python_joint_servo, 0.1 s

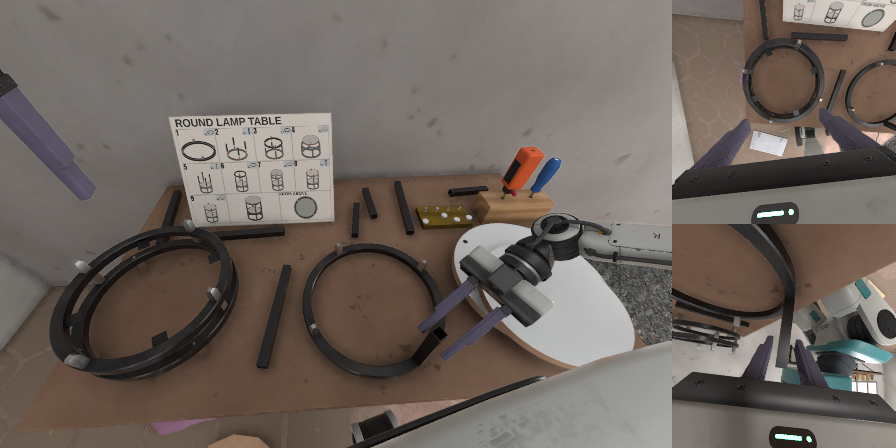R joints 63 90 -98 115 -37 64 -111, 241 -228 723, -22 84 -50, -97 -25 1, 40. L joints 120 47 -95 88 111 -108 44, 465 271 975, 0 0 -100, 0 -100 0, 128. Torso joints 197. Base. Head -17 47. Camera 146 -23 1166, 65 -20 -73, -29 -96 0
right.servo_j([1.106, 1.574, -1.703, 2.006, -0.643, 1.114, -1.945])
right.gripper.move(0.040)
left.servo_j([2.103, 0.813, -1.660, 1.533, 1.933, -1.879, 0.761])
left.gripper.move(0.128)
torso.move(0.197)
base.move(0.000, 0.000, 0.000)
head.move(-0.291, 0.818)

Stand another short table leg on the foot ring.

right.servo_j([1.110, 1.580, -1.698, 2.001, -0.642, 1.126, -1.946])
left.servo_j([2.102, 0.814, -1.661, 1.535, 1.932, -1.877, 0.761])
